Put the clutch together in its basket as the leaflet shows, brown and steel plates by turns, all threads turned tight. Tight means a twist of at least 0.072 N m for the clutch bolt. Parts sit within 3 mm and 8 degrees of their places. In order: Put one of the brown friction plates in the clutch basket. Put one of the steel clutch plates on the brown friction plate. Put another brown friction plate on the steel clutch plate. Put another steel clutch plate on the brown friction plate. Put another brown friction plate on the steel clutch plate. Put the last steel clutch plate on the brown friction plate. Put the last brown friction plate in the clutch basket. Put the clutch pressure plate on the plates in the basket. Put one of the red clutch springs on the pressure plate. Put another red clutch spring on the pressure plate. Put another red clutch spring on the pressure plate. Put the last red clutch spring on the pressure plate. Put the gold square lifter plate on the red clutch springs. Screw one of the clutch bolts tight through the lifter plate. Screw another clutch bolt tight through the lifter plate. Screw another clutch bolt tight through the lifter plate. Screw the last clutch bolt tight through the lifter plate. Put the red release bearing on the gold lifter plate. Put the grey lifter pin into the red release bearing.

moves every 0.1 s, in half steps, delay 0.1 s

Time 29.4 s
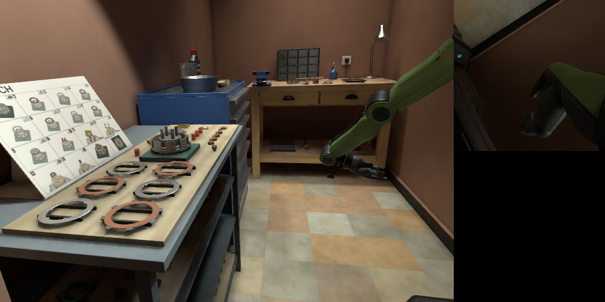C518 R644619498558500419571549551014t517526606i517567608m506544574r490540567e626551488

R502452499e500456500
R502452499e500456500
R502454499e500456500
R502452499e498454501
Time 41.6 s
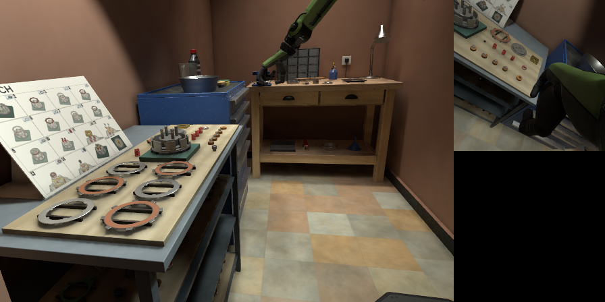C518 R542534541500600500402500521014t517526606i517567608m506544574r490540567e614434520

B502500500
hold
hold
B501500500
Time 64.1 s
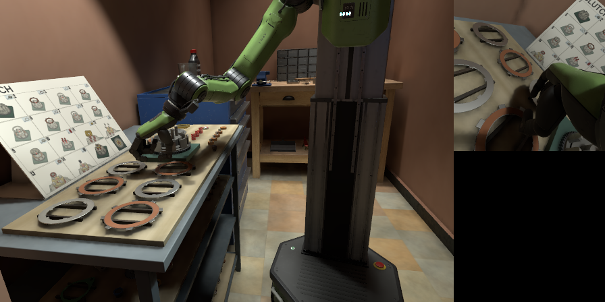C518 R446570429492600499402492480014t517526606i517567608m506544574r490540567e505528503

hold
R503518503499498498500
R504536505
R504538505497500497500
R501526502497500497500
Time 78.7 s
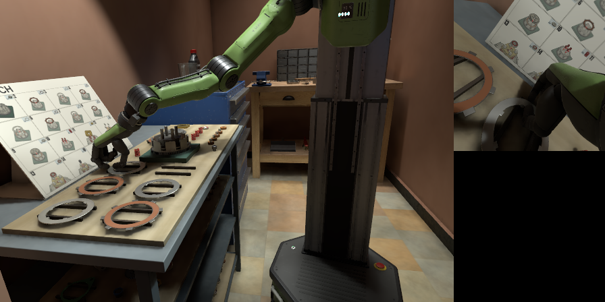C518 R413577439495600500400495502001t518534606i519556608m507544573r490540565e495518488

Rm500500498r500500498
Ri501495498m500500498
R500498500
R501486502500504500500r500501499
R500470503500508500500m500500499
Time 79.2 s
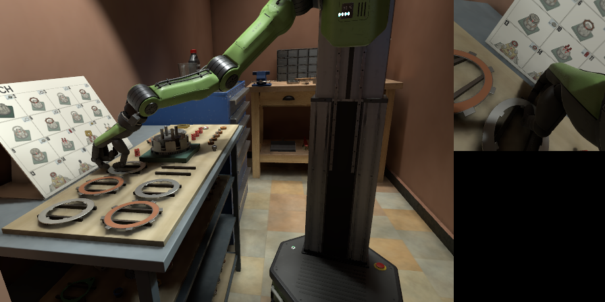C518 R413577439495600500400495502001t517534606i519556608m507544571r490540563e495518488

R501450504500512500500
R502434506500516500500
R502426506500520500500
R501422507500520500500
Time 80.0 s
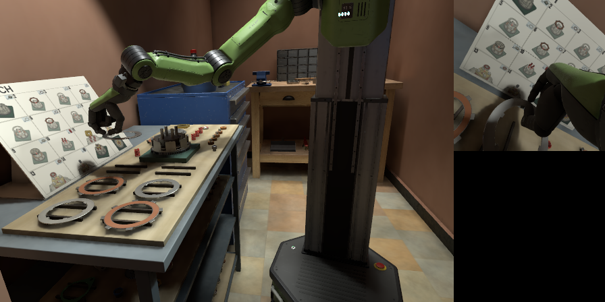C518 R414551441494600501403494525001t517534607i519556608m507544570r490541562e490513491

R501482502500502500500
R500494500500502500500
hold
hold
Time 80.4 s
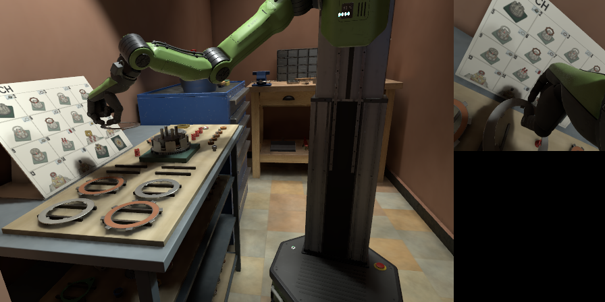C518 R414546442495600502404494528001t517534607i519556608m507544570r490541562e489511490

hold
hold
B500500495
B500500481
R500500503 B500500462
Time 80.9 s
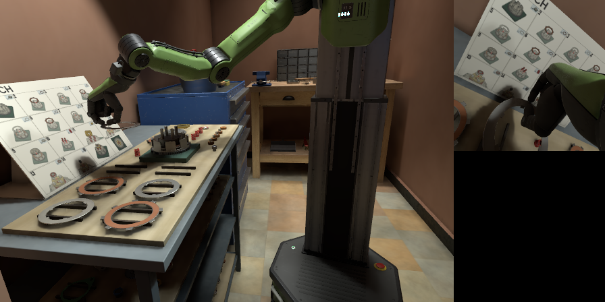C518 R413547443495600502404494529001t517534607i519556608m507544570r490541562e489511490

B500500449
B500500447
B500500456
B500500474
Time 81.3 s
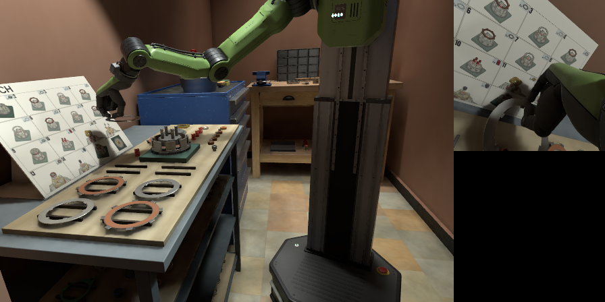C518 R407547472495600503410494542001t517534607i519556608m507544570r490541562e489511506

hold
R502498496
hold
hold
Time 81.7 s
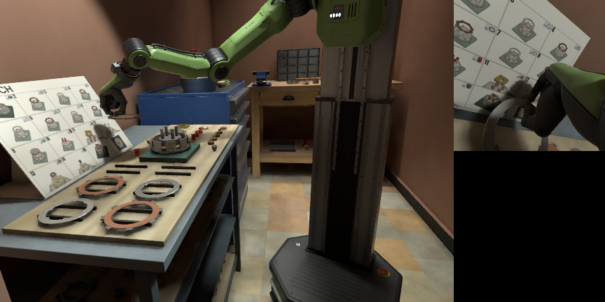C518 R406547477495600503411494545001t517534607i519556608m507544570r490541562e489511511

hold
R520498496501498502500
R540498492504494502500
R559498489507490502500t501504498i500496499
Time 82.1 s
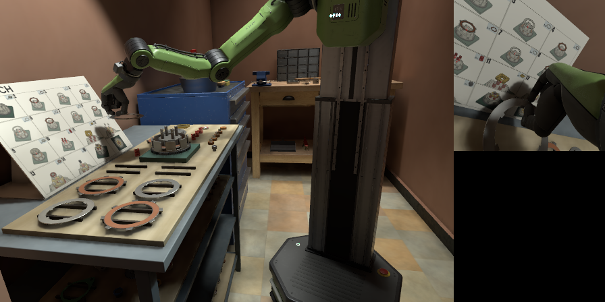C518 R409546476494600503410493544001t517534607i519556608m507544570r490541562e490512511

R571496487505484503500
R578498484505480503500
R580498480505476503500r500500499
R577500477505472503500
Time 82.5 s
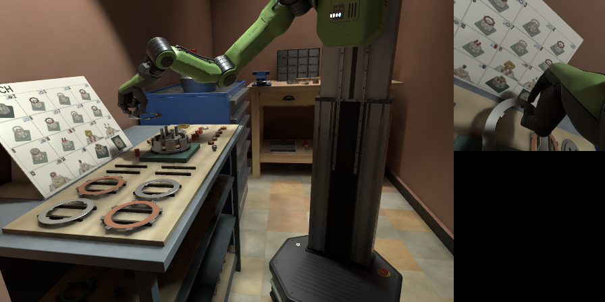C518 R424546474491599507406489532001t518534607i519556609m507544570r490541562e495517520

R573504478505468503500m500500499
R557512478504468502500
R540522482503472500500
R520526486503478500500m500500499r500500499
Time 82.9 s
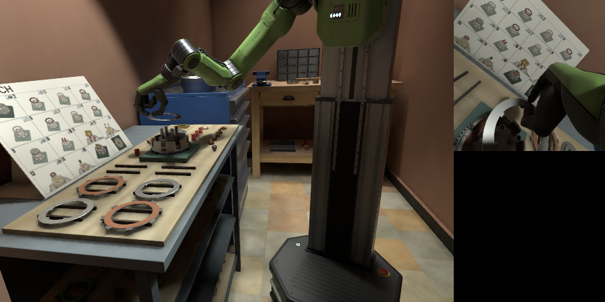C518 R438547470486599508402485509001t518534607i519555609m507544569r490541561e501522527

R508524491501484502500i501497498
R502516493500492500500
hold
hold
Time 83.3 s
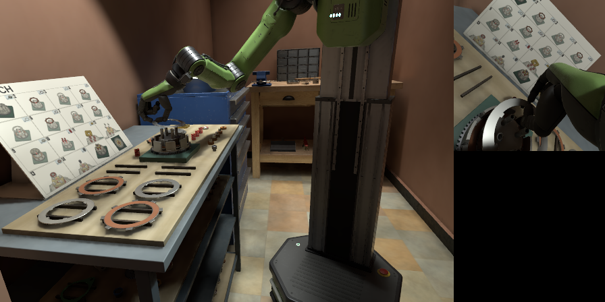C518 R439551468485599508401485499001t518534607i519556608m507544568r490541560e504523530

hold
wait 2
R499518498499500498500
R499538498497498497500
R500544500496500495500
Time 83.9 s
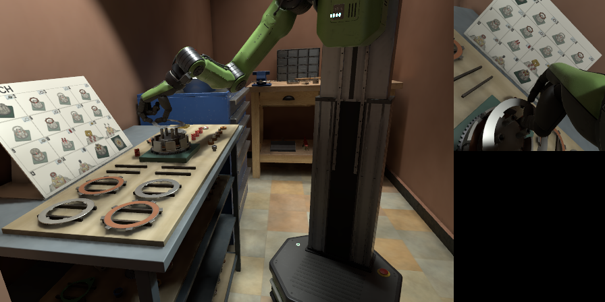C518 R439553468485599507401485499001t518534607i519556608m507544568r490541560e505524530

R500536500
R500522500499500498500
hold
R500500500500500500500
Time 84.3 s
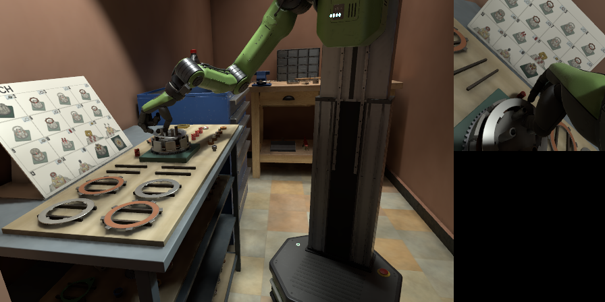C518 R439560468488599505401488499001t518534607i519556608m507544568r490541560e507526530

hold
R500500500
R502506499
R502514499499500498500
R502516499
R502512499500498497500
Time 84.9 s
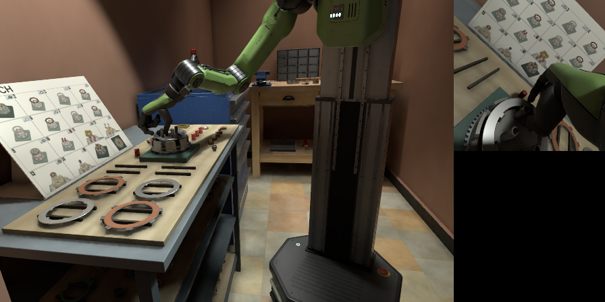C518 R439562468488599505401488499001t518534607i519556608m507544568r490541560e507526530

R502508499
R502502499500500500500
hold
hold
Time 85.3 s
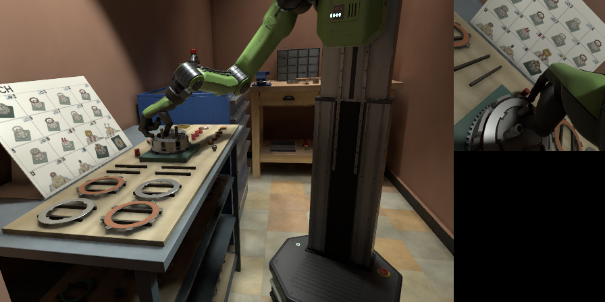C518 R439564468489599505401489499001t518534607i519556608m507544568r490541560e508527530

Rt501503498i500497499
Rt500501500i500499500
Rt500499500i500501500
Rt500498500i500502500
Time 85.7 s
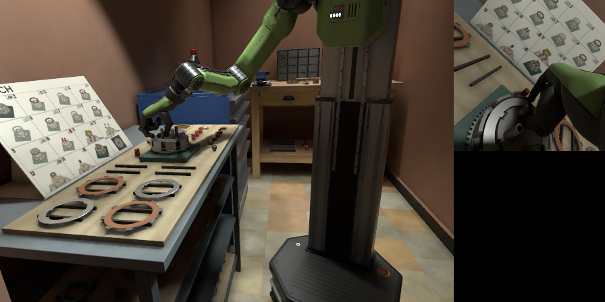C518 R439564468489599505401489499001t518534607i519556608m507544568r490541560e508527530

Rt500496500i500504500
Rt500495500i500505500
R500500500t500495500
hold
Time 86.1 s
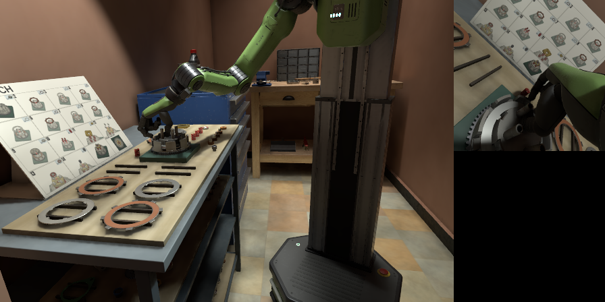C518 R439564468489599505401489499007t518530606i519561608m507544568r490541560e508527530

hold
Rt501498501
R500498500
R500484500501500502500
R500464500503502503500
R500446500500510503500
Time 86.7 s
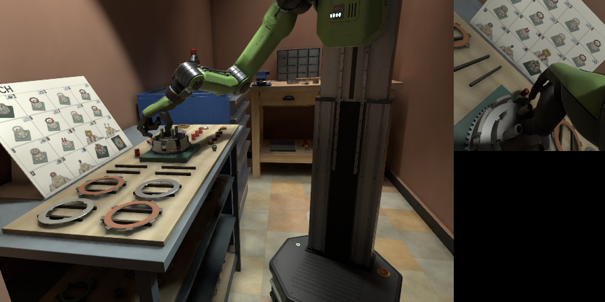C518 R439563468489599505401489499011t518527607i519562608m507544568r490541560e507526530

R500440500498516501500
R502452499497516500500t500501501
R500472500499512498500t499504500i499502500m500500503r500499502
R500488500499506498500m500500504r500499504
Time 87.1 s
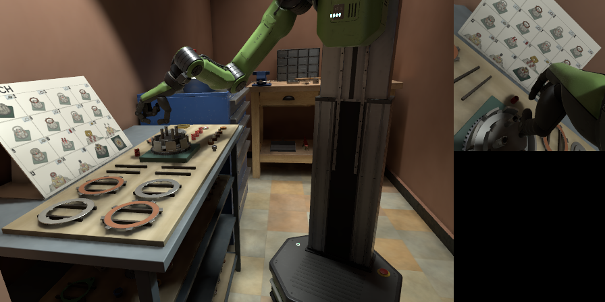C518 R439551468488599505401488509011t518527607i519562608m507544568r490541560e503524527

Rm500500505r500499504
Ri500500499r500500503
R500500500500500500500r500500502
B500500501
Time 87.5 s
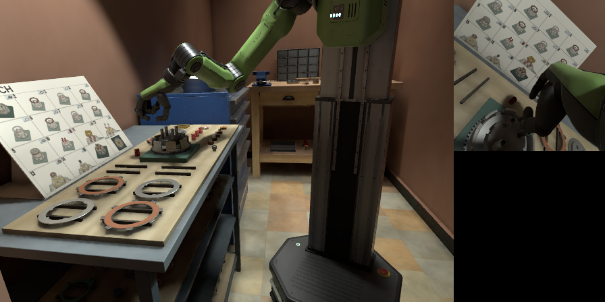C518 R439550468488599505401488511008t517530607i518563608m507544573r490540565e503524527

B503500511
B507500529
B511500546
R499500493 B512501554
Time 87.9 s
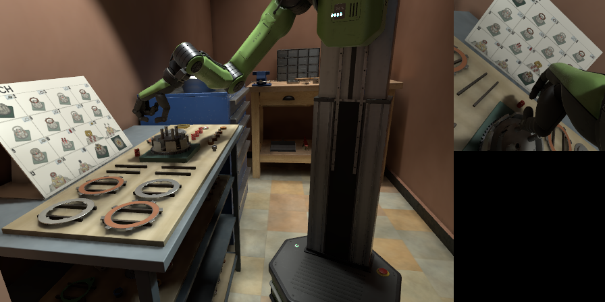C518 R440550458488599504401488506008t517531607i518563607m507544574r490540566e502524522

Rm499500501 B512501550
B509500537
B504500516
R501500507
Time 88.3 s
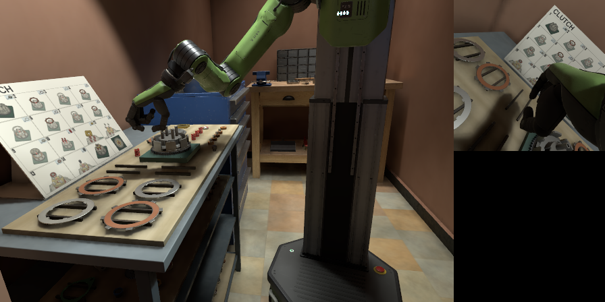C518 R445550432488599503401488492008t517531607i518563607m506543574r490540566e497524503

hold
hold
R500500497
hold
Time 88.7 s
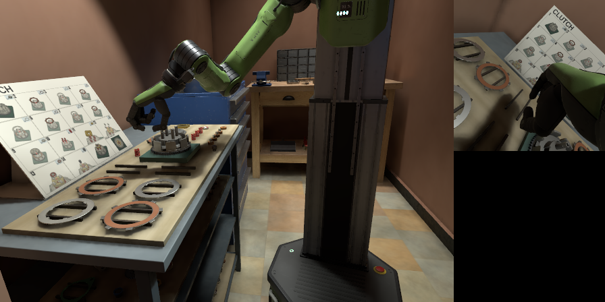C518 R445550433488599503401488493008t517531607i518563607m506543574r490540566e497524503

hold
hold
R479498484t500496499i499504500
R455498465499498498500
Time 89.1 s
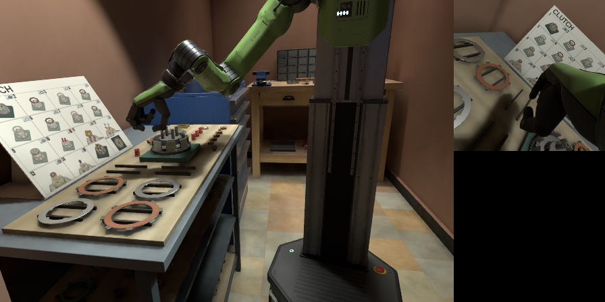C518 R444550433488599503401488493008t517530607i518563607m506543574r490540566e497524503

R433498449499496498500t500497500
R420498442497496497500
R416496441497494497500
R416496441497490497500
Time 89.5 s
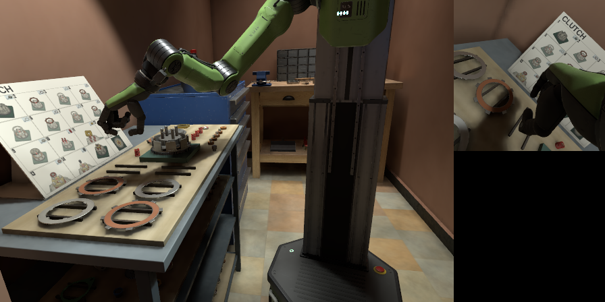C518 R429550422490600502401490490014t517527606i517567608m506544574r490540566e494521490

R413494440499488498500
R417494442496486498500
R434496453497488500500
R454498468497490500500
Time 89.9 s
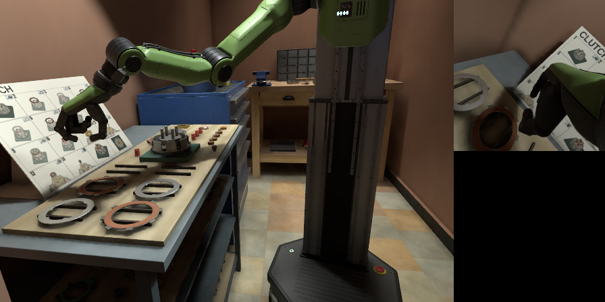C518 R411549409493600500402493482014t517527606i517567608m506544574r490540566e490511470

R477498485
R492496496
hold
hold
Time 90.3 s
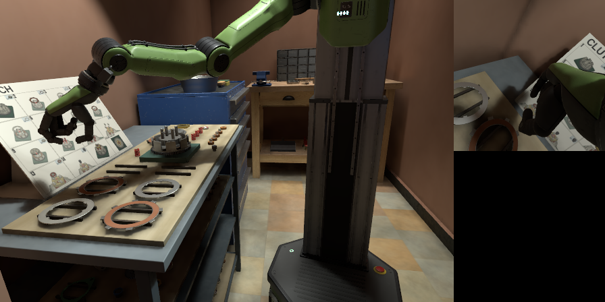C518 R407549406493600498403493479014t517527606i517567608m506544574r490540566e488505463

R501502502
R501510502e500510500
R500524500e500524500
R500538500e499538498
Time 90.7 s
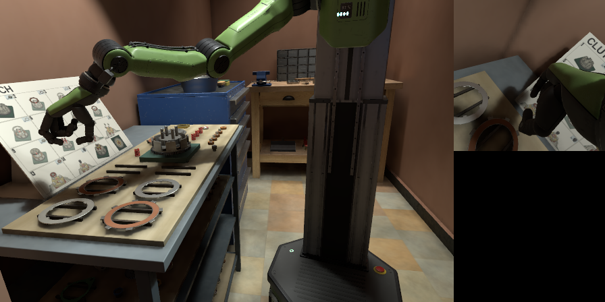C518 R407550406493600498403493479014t517527606i517567608m506544574r490540566e488506464

R500550500e502544499
R500554500e502542499
R502546499e502540499
R502538499e499540498
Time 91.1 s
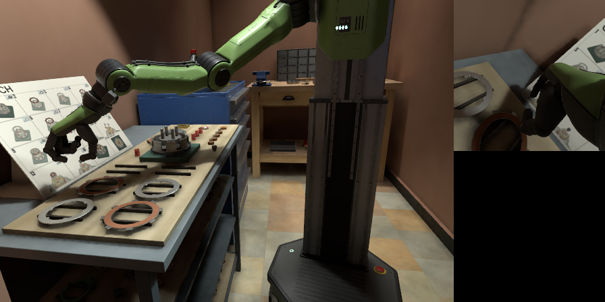C518 R407561406493600498403493479014t517527606i517567608m506544574r490540566e488514464

R500538500e499540498
R500540500e499540498
R499534498e499538498
R500520500e497530500
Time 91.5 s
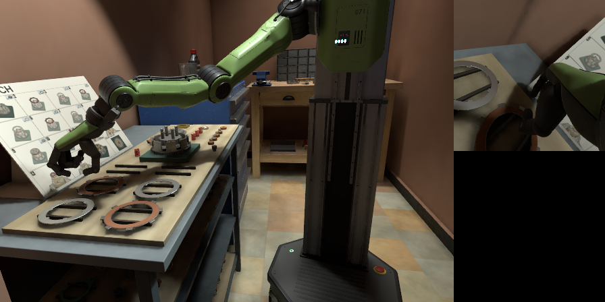C518 R407570406493600498403493479014t517527606i517567608m506544574r490540566e488523464

hold
hold
hold
hold
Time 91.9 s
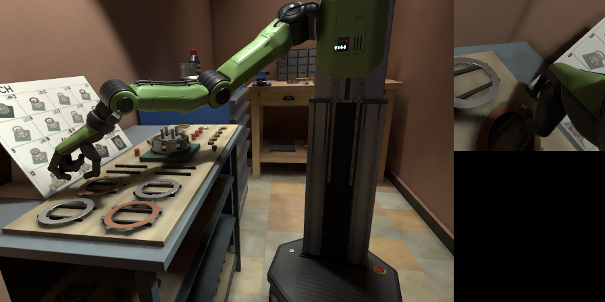C518 R407571406493600498403493479014t517527606i517567608m506544574r490540566e488527464

hold
R500516500
R500530500499500498500
R500532500
R497524500
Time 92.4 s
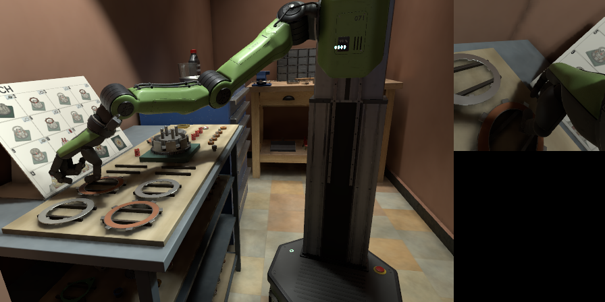C518 R407574406493600498403493479014t517527606i517567608m506544574r490540566e488527463

R498514501
hold
hold
R502498499500500500500
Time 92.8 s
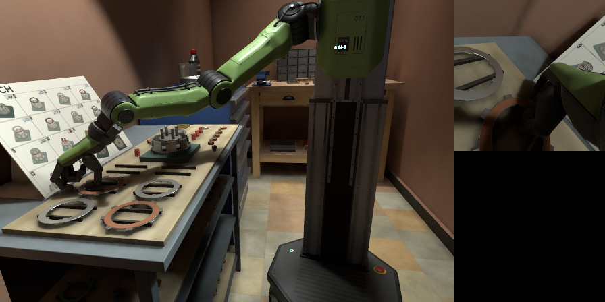C518 R407578406494600497403493479014t517527606i517567608m506544574r490540566e489527463

Rt500504500i500496500
Rt500505500i500495500
R500500500
Ri501495500
Rt501502500i501495500
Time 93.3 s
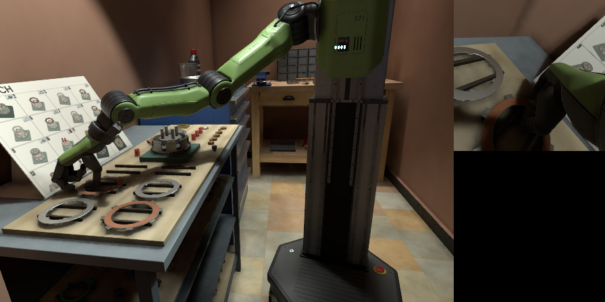C518 R407578406494600497403493479008t517530607i518563608m506543574r490540566e489527463

Rt501500500i500499500
Rt501502498i500497498m500500499r500500499
Rt501507496i501493496m501500497r500500497
Rt501510495i502491495
Rt501506497i501494497m500500497r500500497
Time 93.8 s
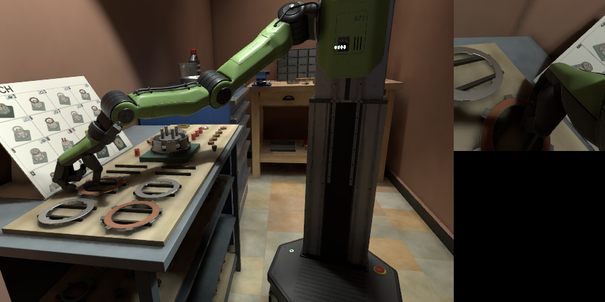C518 R407578406494600497403493479006t517531606i518561607m506543573r490540564e489527463

Rt501505498i501495498m500500497r500500497
R500492500t501502500i500496499m500500497
R500482500r500501499
R498478501500502500500
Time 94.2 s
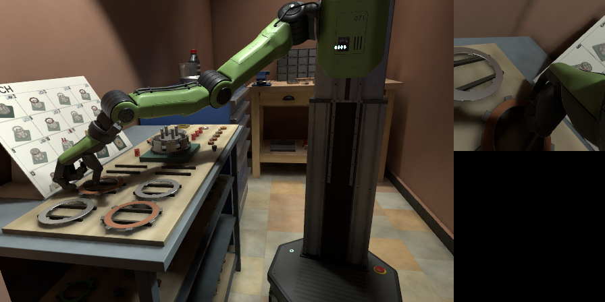C518 R407577406494600497403493479005t517533606i518561608m507543569r490540561e489527463

R500478503
R501484502m500501499r500501499
R500494500500500500500
R500500500m500500498
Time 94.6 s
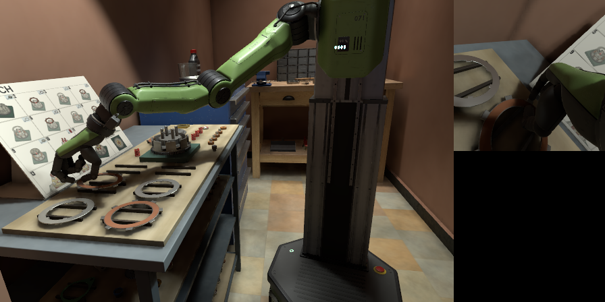C518 R407573406493600498402493480005t517532607i518560608m507544568r490541560e488527463

Rm500500499r500500499
hold
R500490500e500494500
R500476500e500478500
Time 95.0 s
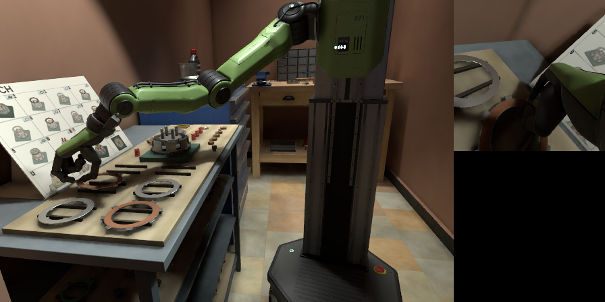C518 R407573406493600498402493480005t517532607i518560608m507544566r490542559e488527463

R500460500e500464500
R501448502e498458501
R501448502e498458501
R500456500e500458500
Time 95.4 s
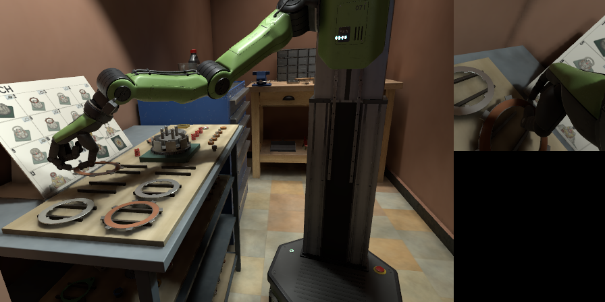C518 R407563406493600498402493480005t517532607i518560608m507544566r490542559e488520464

R500460500e500460500
R502460499e500460500
R503458500e500460500
R501464502e500458500
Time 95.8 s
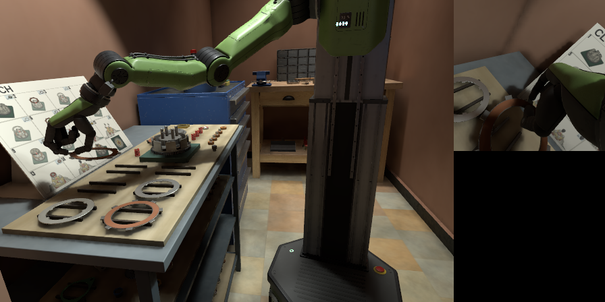C518 R407554406493600498402493480005t517532607i518560608m507544566r490542559e488511464

R500478500e502466499
hold
hold
hold
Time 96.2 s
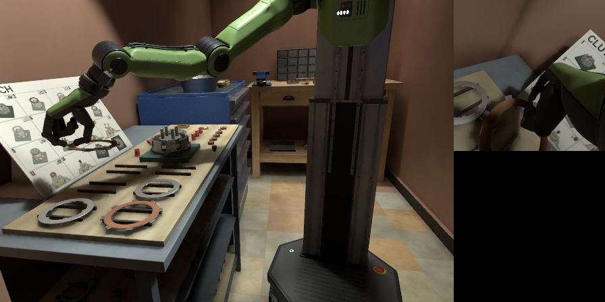C518 R407551406493600498402493480005t517532607i518560608m507544566r490542559e488504464

hold
hold
B498500496
R500498500 B494500483
R500498503 B487500464
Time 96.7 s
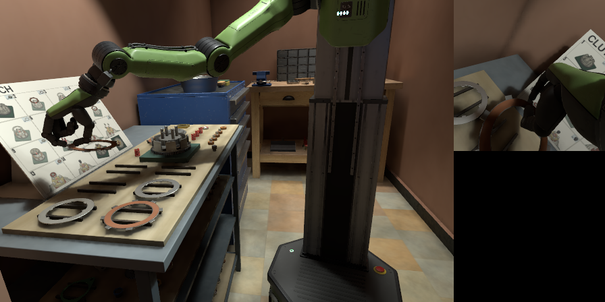C518 R407551407493600498402493480005t517532607i518560608m507544566r490542559e488505464

R499496508 B481501448
R499496508 B479501442
B481501447
R502500496500500500500 B486501461
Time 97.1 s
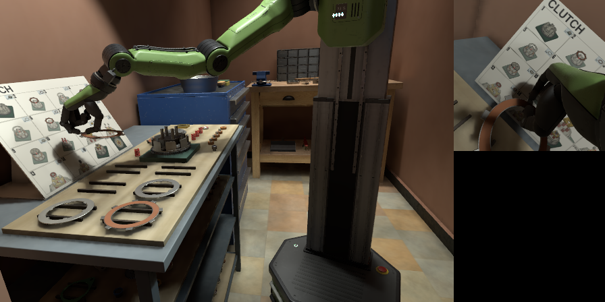C518 R399550441493600499400493493005t517532607i518560608m507544566r490542559e488505486

R501502492 B493500480
R501502492
R501500492
hold
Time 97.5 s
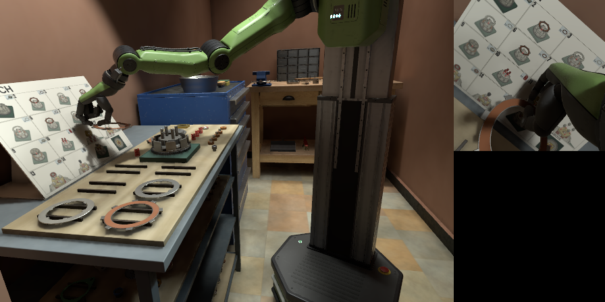C518 R398551459493600499400493501005t517532607i518560608m507544566r490542559e490505497

hold
hold
hold
R500500500
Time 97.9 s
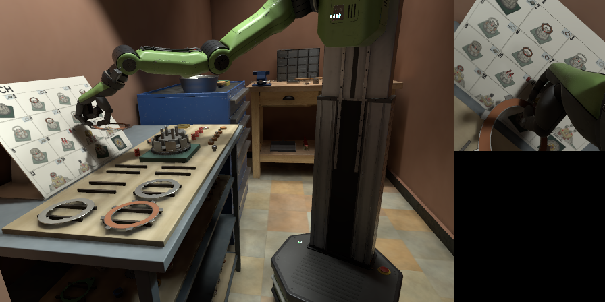C518 R398550458493600499400493501005t517532607i518560608m507544566r490542559e490505497

R500500500500500500500
hold
hold
R518498506502504499500
